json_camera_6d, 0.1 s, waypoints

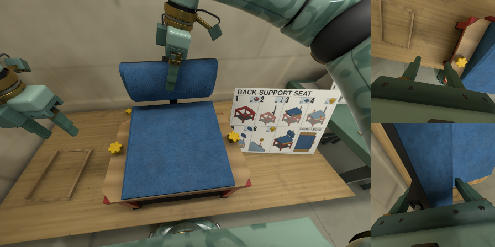R -47 -139 365, -26 63 73, 12 77 -63, 98. L -320 22 317, 1 62 79, 99 -9 6, 56. Base. Camera 568, 0 -62 -78
{"right": {"position": [-0.047, -0.139, 0.365], "rotation": [0.958, 0.074, 0.278, 0.122, 0.769, -0.627], "gripper": 0.098}, "left": {"position": [-0.320, 0.022, 0.317], "rotation": [-0.113, -0.780, 0.615, 0.994, -0.092, 0.065], "gripper": 0.056}, "base": [0.000, 0.000, 0.000]}

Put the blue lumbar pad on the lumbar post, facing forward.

{"right": {"position": [-0.047, -0.139, 0.365], "rotation": [0.960, 0.071, 0.272, 0.122, 0.769, -0.628], "gripper": 0.110}, "left": {"position": [-0.319, 0.022, 0.317], "rotation": [-0.113, -0.780, 0.615, 0.994, -0.093, 0.065], "gripper": 0.056}, "base": [0.000, 0.000, -0.001]}
